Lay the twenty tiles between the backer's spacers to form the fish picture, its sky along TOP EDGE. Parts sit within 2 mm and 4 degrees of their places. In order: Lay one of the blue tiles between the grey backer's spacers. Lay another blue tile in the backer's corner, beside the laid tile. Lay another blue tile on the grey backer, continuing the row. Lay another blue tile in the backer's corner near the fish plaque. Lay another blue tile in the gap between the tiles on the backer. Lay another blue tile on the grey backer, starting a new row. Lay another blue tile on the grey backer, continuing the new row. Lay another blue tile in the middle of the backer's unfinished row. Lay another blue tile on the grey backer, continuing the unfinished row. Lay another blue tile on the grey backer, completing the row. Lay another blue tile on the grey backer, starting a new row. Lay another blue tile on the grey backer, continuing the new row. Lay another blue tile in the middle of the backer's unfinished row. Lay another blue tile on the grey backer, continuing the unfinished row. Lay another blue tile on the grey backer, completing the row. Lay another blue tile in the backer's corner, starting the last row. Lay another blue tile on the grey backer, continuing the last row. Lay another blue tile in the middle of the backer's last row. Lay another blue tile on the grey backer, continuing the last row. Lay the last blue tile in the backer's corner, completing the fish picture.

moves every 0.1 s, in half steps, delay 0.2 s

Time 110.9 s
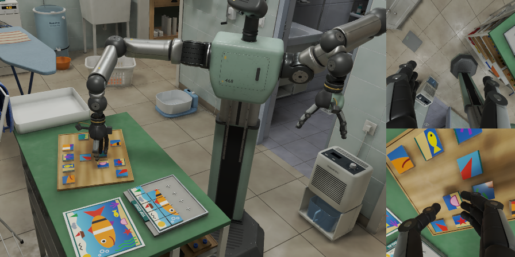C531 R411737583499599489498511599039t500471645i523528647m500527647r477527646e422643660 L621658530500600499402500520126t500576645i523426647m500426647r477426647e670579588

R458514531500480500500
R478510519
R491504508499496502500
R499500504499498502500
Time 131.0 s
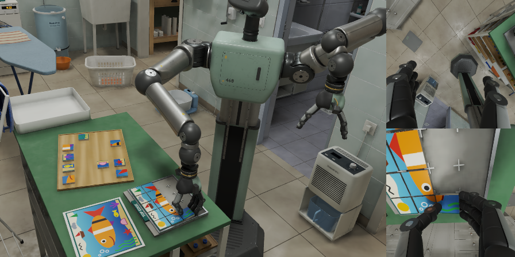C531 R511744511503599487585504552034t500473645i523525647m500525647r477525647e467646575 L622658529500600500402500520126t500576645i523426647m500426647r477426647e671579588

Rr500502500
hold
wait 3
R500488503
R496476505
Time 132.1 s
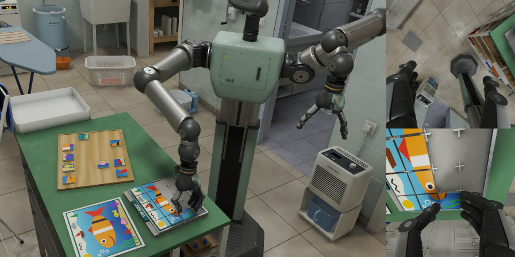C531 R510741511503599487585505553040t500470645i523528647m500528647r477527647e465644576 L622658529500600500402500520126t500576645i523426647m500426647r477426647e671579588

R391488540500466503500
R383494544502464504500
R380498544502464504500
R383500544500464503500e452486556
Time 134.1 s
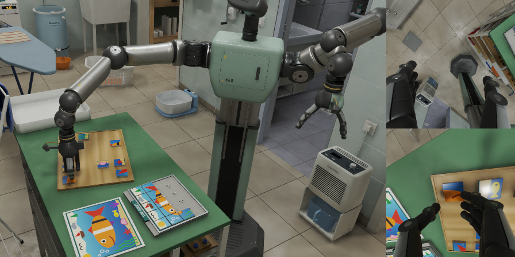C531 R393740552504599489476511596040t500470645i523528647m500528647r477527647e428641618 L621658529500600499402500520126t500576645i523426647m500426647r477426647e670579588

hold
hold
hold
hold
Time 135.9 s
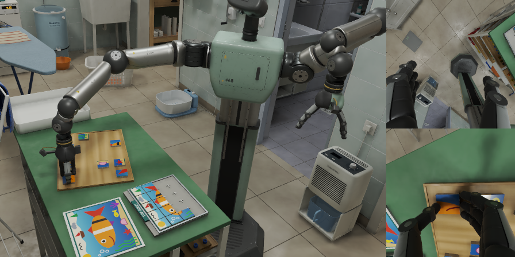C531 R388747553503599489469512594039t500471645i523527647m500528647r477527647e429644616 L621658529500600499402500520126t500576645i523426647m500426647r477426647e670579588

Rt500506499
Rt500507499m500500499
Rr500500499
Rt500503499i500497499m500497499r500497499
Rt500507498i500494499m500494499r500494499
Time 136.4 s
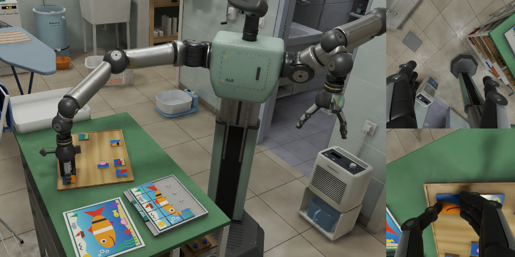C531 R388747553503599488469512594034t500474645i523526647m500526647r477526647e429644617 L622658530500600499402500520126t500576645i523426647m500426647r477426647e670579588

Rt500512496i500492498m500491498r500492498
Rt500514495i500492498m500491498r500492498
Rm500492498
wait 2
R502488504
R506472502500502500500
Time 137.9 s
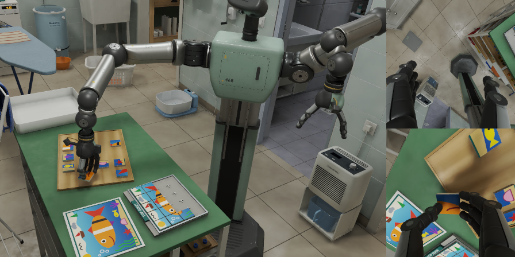C531 R413735546495600492527509596033t500475645i523525647m500525647r477525646e427639621 L621658530500600499402500520126t500576645i523426647m500426647r477426647e670579588

R629498463506592499500e546488417
R629498463504592498500e555476411 Le499498494
R625498465504592498500e558476418
R625496465505594496500e562484422
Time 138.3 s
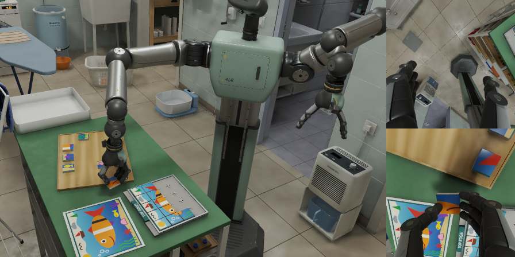C531 R440736537493600501581505558033t500475645i523525647m500525647r477525646e434638607 L621658529500600499402500520126t500576645i523426647m500426647r477426647e671578587

R624498464504592495500e561494431
R622498465502590494500e554506443
R624502467502592494500e555518449
R622506465499592494500e553516455
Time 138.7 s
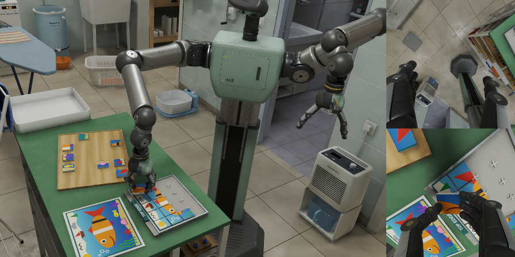C531 R465735530498600507600502501033t500475645i523525647m500525647r477525646e447635590 L622658529500600499402500520126t500576645i523426647m500426647r477426647e671578588

R613508468499584494500e546520463
R601510474498574496500
R575510482498556496500
R550506488498538496500
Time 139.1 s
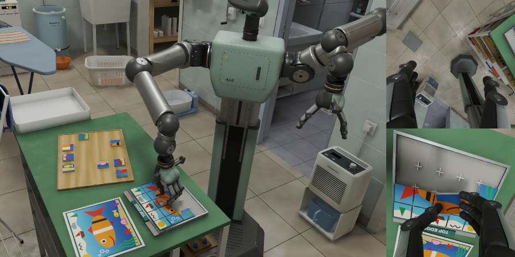C531 R491737522507600506579498439033t500475645i523525647m500525647r477525646e457638581 L622658529500600499402500520126t500576645i523426647m500426647r477426647e671578588

R526504495498522499500
R513502500498510499500
hold
hold
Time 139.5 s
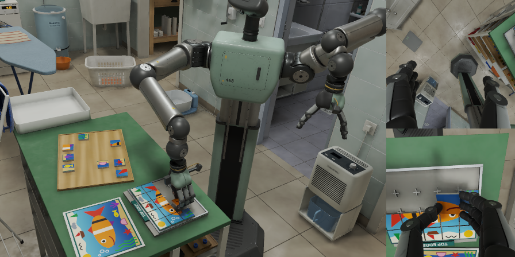C531 R504739519510599502556496418033t500475645i523525647m500525647r477525646e462643578 L622658529500600500402500520126t500576645i523426647m500426647r477426647e671579588

R499498502500500500500
hold
hold
hold
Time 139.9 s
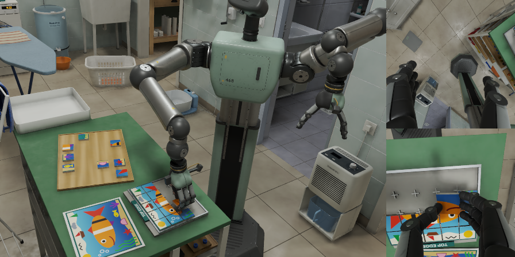C531 R504739519511599502555495417033t500475645i523525647m500525647r477525646e462643578 L622658529500600500402500520126t500576645i523426647m500426647r477426647e671579588

hold
hold
R496500505
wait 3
R498508503497498498500
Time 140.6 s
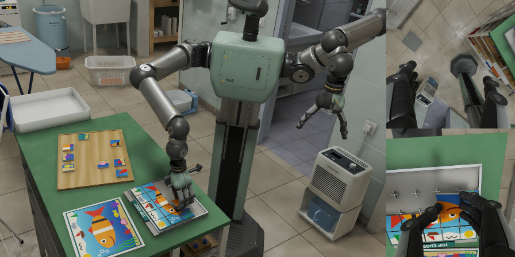C531 R504739519511599502555495417033t500475645i523525647m500525647r477525646e461643578 L622658529500600500402500520126t500576645i523426647m500426647r477426647e671579588

R498518503495498496500
R498518503497498498500
R498510503
R496506502
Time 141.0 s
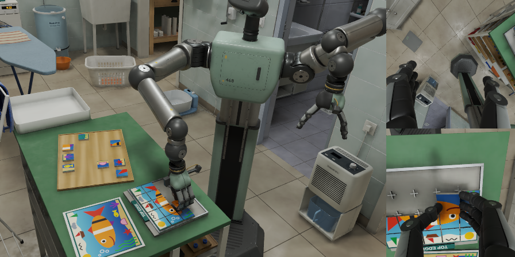C531 R503741519512599501556494417033t500475645i523525647m500525647r477525646e460644579 L622658529500600500402500520126t500576645i523426647m500426647r477426647e671579588

R495502504
R495500504
R495500504t500511497i500495499m500495499r500495499
Rt500504499i500498500m500498500r500498500
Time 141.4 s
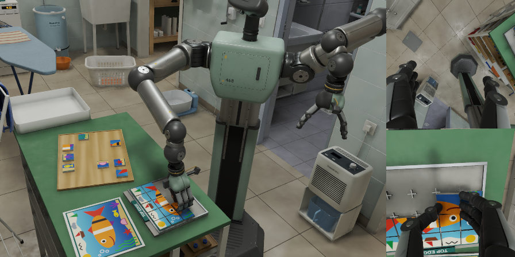C531 R503743519512599500556493418033t500475645i523525647m500525647r477525646e460645579 L622658529500600500402500520126t500576645i523426647m500426647r477426647e671579588

Rt500499500i500501500m500501500r500501500
hold
R498498503t500499500i500501500m500501500r500501500
Rt500498500i500501500m500501500r500501500
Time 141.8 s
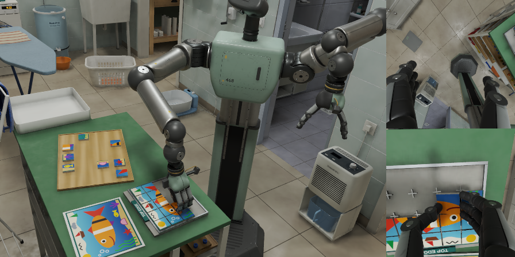C531 R502743519512599500556493418034t500474645i523526647m500526647r477526647e459646579 L622658529500600500402500520126t500576645i523426647m500426647r477426647e671579588

Rt500497500i500502500m500502500r500502500
Rt500497500i500501500m500501500r500501500
hold
hold
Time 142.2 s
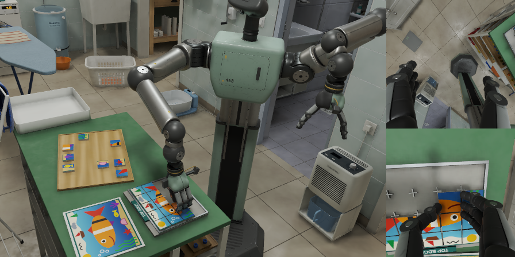C531 R502743519512599500556493418037t500473645i523527647m500527647r477527647e459645580 L622658529500600500402500520126t500576645i523426647m500426647r477426647e671579588

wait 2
R500488503
R496476505
R485468513500496500500
R468470526502490501500
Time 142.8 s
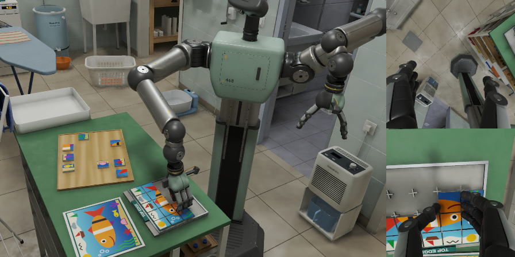C531 R502743519512599500556493418039t500471645i523528647m500528647r477528647e459645580 L622658529500600500402500520126t500576645i523426647m500426647r477426647e671579588

R442474543502484501500
R421482558500480503500e446474547
R406490567502476504500
R400496572502472504500
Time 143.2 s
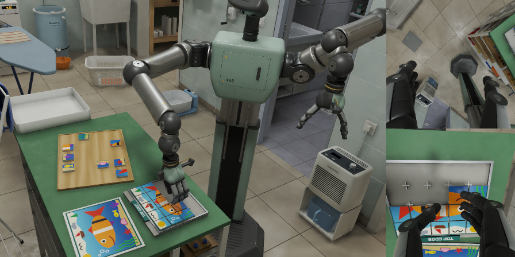C531 R495737524512599501562494422039t500471645i523528647m500528647r477528647e453641585 L622658529500600500402500520126t500576645i523426647m500426647r477426647e671579588

R398500573502472504500
R397498575502472504500
R400496574501472506500
R400498574501472506500
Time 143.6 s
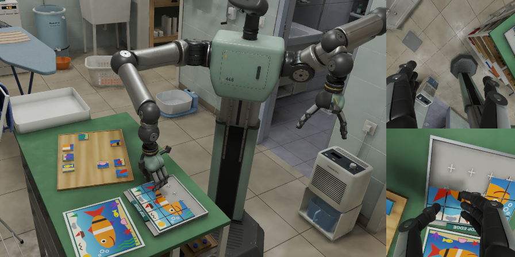C531 R476736537508600503575496434039t500471645i523528647m500528647r477528647e439637599 L622658529500600500402500520126t500576645i523426647m500426647r477426647e671578587

R400498574501474506500e468490571
R398498573501474506500 Le493504500
R400496574501472506500
R398496573501472506500
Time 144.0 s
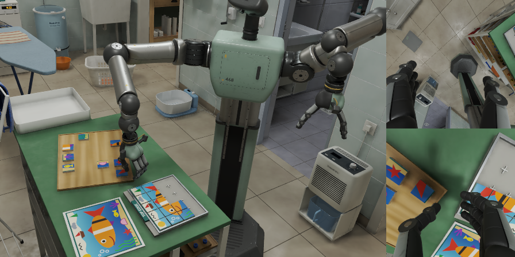C531 R451736555503600505588500453039t500471645i523528647m500528647r477528647e429636616 L622658529500600500402500520126t500576645i523426647m500426647r477426647e671579588

R400500574501472506500
R401498573500472507500
R400498574498472506500
R400498574499472504500
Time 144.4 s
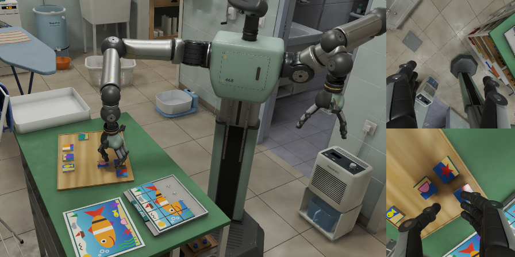C531 R428736571498600505596503472039t500471645i523528647m500528647r477528647e424636635 L621658529500600500402500520126t500576645i523426647m500426647r477426647e670579588

R401496573499472504500
R400498572498472506500
R401502573498472506500
R401506573498472506500
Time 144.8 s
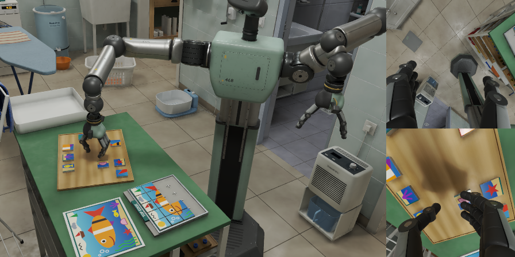C531 R406735587494600503600506493039t500471645i523528647m500528647r477528647e422640653 L621658530500600500402500520126t500576645i523426647m500426647r477426647e670579588

R409514569498474506500
R422520559496476505500
R440518545498482503500
R458514531499488504500
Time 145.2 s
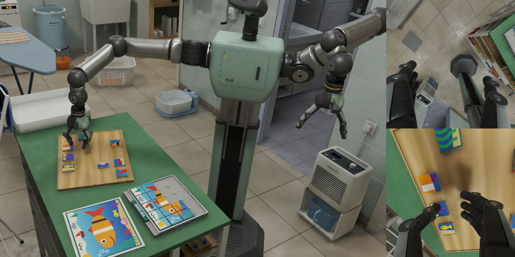C531 R386737601491600500599509510039t500471645i523528647m500528647r477528647e423644664 L621658530500600500402500520126t500576645i523426647m500426647r477426647e670579587

R478508516500492503500
R492504507
R500500503
R502500504
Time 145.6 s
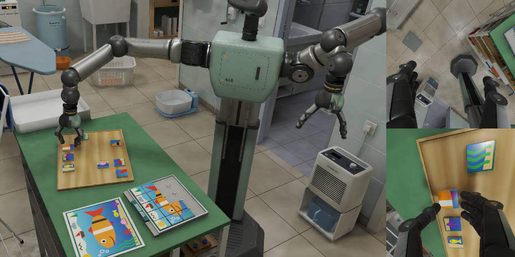C531 R373742610489599498597511523039t500471645i523528647m500528647r477528647e423645666 L621658529500600499402500520126t500576645i523426647m500426647r477426647e670579587

hold
hold
hold
hold
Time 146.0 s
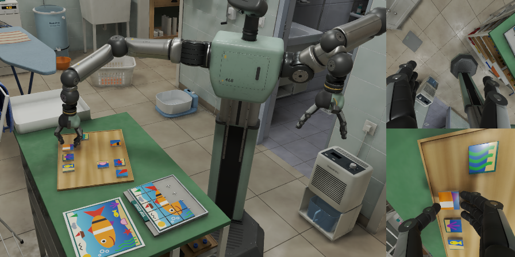C531 R373742610489599498597512523039t500471645i523528647m500528647r477528647e423645666 L621658529500600499402500520126t500576645i523426647m500426647r477426647e670579587

hold
hold
R506496499
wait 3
R502506501497500500500
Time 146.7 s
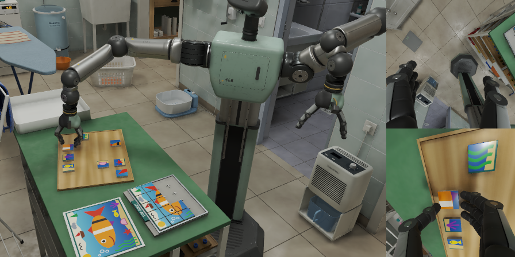C531 R373742609489599498597512523039t500471645i523528647m500528647r477528647e423645666 L621658529500600499402500520126t500576645i523426647m500426647r477426647e670579587

R502514501497498500500
R502518504
R502516501
R503510500
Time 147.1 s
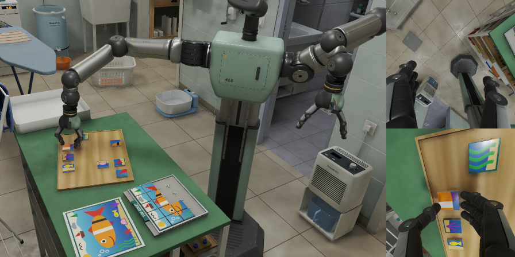C531 R373744609489599497597512523039t500471645i523528647m500528647r477528647e423645666 L621658529500600500402500520126t500576645i523426647m500426647r477426647e670579587

R503504500t500502500i500498500m500497500r500498500
R503502502t500505500i500495500m500494500r500495500
Rt500505500i500495500r500495500
Rt500505500i500495500m500494500r500495500
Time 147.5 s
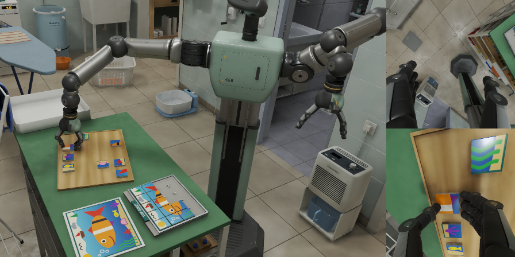C531 R373747609489599497596512524039t500471645i523527647m500527647r477527647e423645665 L621658529500600500402500520126t500576645i523426647m500426647r477426647e670579587

Rt500501500i500499500m500498500r500499500
Rt500507498i500497499m500497499r500498499
Rt500512496i500495498m500494497r500496498
Rt500515495i500493498m500493497r500494498
hold
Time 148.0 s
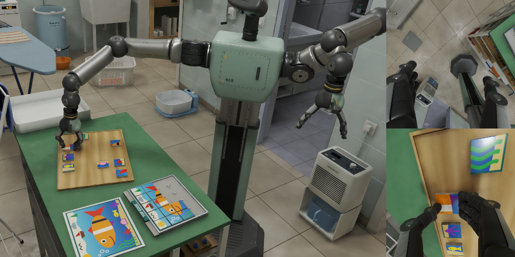C531 R373747609488599496596512524033t500473645i523524647m500524647r477524647e423645665 L621658529500600499402500520126t500576645i523426647m500426647r477426647e670579587

Rm500492498
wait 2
R503486502
R504470501
R519458489
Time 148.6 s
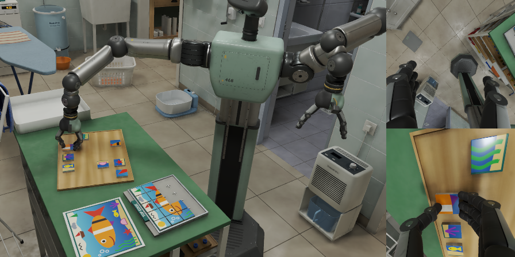C531 R373747609488599496596512524033t500473645i523523647m500523646r477524646e423645665 L621658529500600500402500520126t500576645i523426647m500426647r477426647e670579587

R537456478500498500500
R562460462503494500500
R585472449503492500500
R600484438503492500500
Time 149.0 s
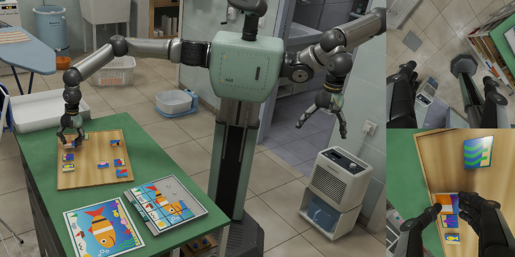C531 R377740607489599496596512524032t500473645i523523647m500523646r477524646e424645668 L621658530500600499402500520126t500576645i523426647m500426647r477426647e670579587

R608494434504492498500
R611498431504492498500
R612500432501492498500
R611498434501492498500e496480426 Le500500497
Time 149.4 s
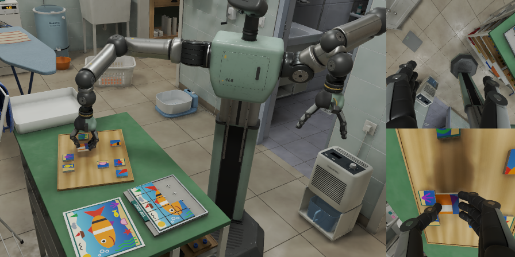C531 R394736596489599498595511529032t500473645i523523647m500523646r477524646e423643663 L621658529500600500402500520126t500576645i523426647m500426647r477426647e670579587

R608496434504492498500
R610494433504490498500
R611500434502490497500
R612498432501492498500
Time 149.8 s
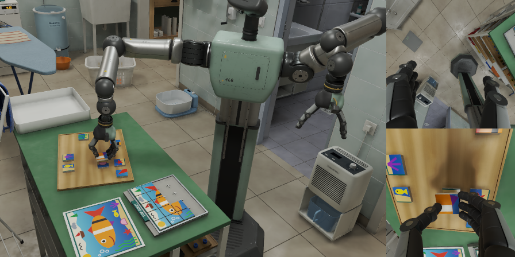C531 R421736579489599500593510536032t500473645i523523647m500523646r477524646e422639647 L621658530500600499402500520126t500576645i523426647m500426647r477426647e670578587

R611498434503492500500e528486391
R610498433503492500500e539486386 Le497500498
R610496433503492500500e545490389
R612498432502490497500e558492388
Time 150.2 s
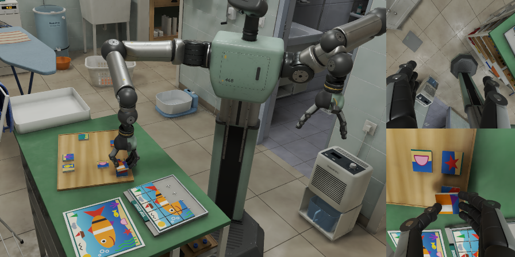C531 R442736566490600501591508542032t500473645i523523647m500523646r477524646e426637625 L621658529500600500402500520126t500576645i523426647m500426647r477426647e670579588

R611500434502490497500e568484391
R607500433503492500500e579484394
R607502433502492501500e587494400
R602510440503492500500
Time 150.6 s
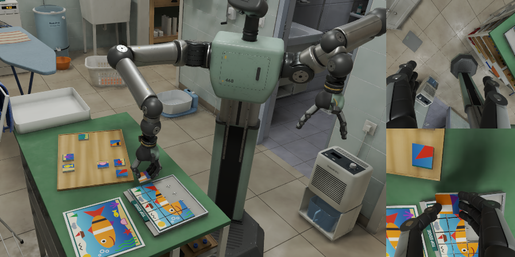C531 R467737551491600503587506548032t500473645i523523647m500523646r477524646e438634601 L622659529500600500402500520126t500576645i523426647m500426647r477426647e670579588

R589510447501494498500e582504429
R566510463501494498500e567494448
R542506474e548494467
R523502487
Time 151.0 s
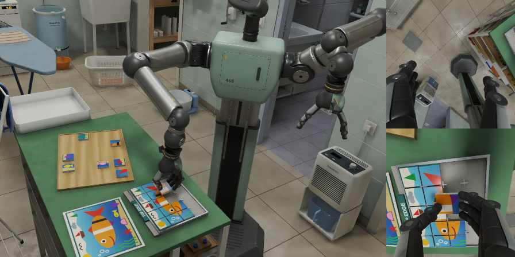C531 R492738536491599506584505554032t500473645i523523647m500523646r477524646e456634582 L622658529500600500402500520126t500576645i523426647m500426647r477426647e671579588

R509500495
R503500500m500493499
hold
hold
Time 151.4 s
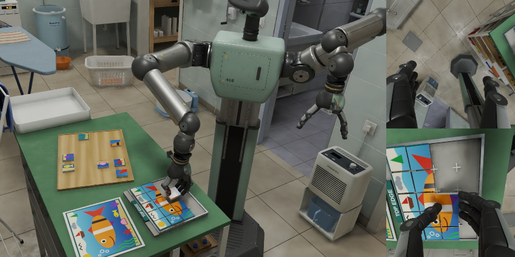C531 R498739531491599506583505555032t500473645i523523647m500523646r477524646e463633577 L622658529500600499402500520126t500576645i523426647m500426647r477426647e671578588

hold
hold
hold
R496500505
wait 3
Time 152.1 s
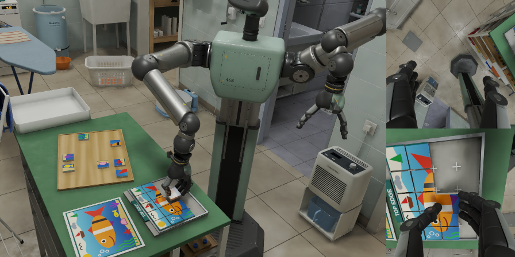C531 R498740531491599506583505555033t500473645i523523647m500523647r477524646e463633577 L622658529500600500402500520126t500576645i523426647m500426647r477426647e671578588

R500508503
R502518501500500503500
R500518500
R500512500
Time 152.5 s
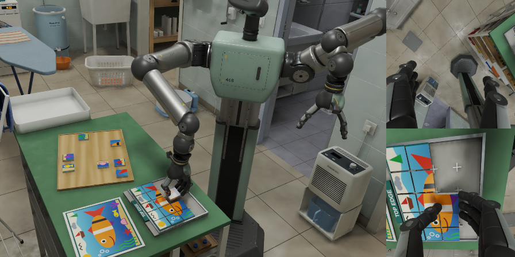C531 R498741532491599506583505555033t500473645i523523647m500523647r477524646e463634577 L622658529500600500402500520126t500576645i523426647m500426647r477426647e671578588

R500506500
R498502499
R497500498
Rt500511497i500495499m500495499r500496500
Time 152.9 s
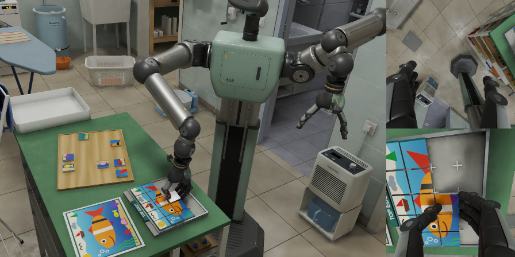C531 R498744531490599506583505555033t500473645i523523647m500523647r477524646e465636576 L622658529500600500402500520126t500576645i523426647m500426647r477426647e671578588

R498498499t500504499i500498500m500498500r500499500
Rt500499500i500501500m500501500r500500499
R499498502r500500499
Rt500498500i500501500m500501500r500501500
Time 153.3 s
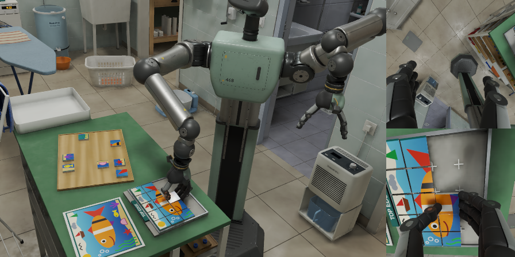C531 R498744530490599506583505555033t500473645i523524647m500524647r477524647e465636576 L622658529500600499402500520126t500576645i523426647m500426647r477426647e671578588

Rt500498500i500502500m500502500r500502500
Rt500498500i500503500m500504500r500503501
hold
Rm500502500
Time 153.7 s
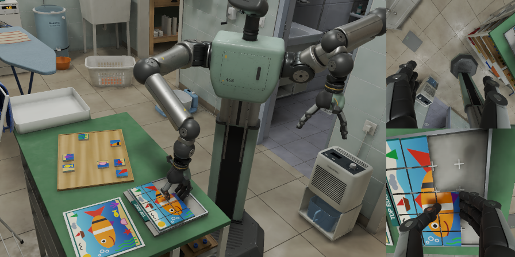C531 R498744530490599506583505555036t500472645i523525647m500525647r477525646e465636576 L622658529500600500402500520126t500576645i523426647m500426647r477426647e671578588

Rr500501500
hold
hold
R499486502
R498474506
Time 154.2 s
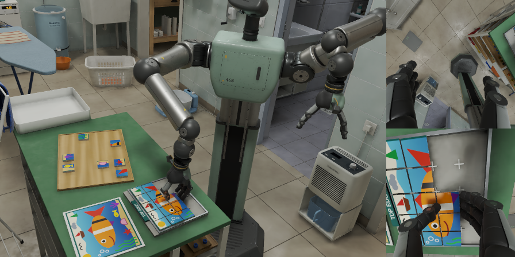C531 R498744530490599506583505555040t500471645i523527647m500528647r477527647e465636576 L622658529500600500402500520126t500576645i523426647m500426647r477426647e671578588

R488468519500494500500
R475468536498486499500
R454472560498478499500
R435480581498472499500
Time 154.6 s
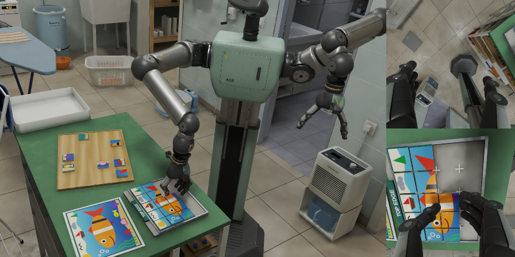C531 R496739533489599505581506558040t500471645i523527647m500528647r477528647e463633577 L622658529500600500402500520126t500576645i523426647m500426647r477426647e671578588

R423488597497466498500e417480582
R420496605496462499500
R420498608496462499500
R420498605498462499500
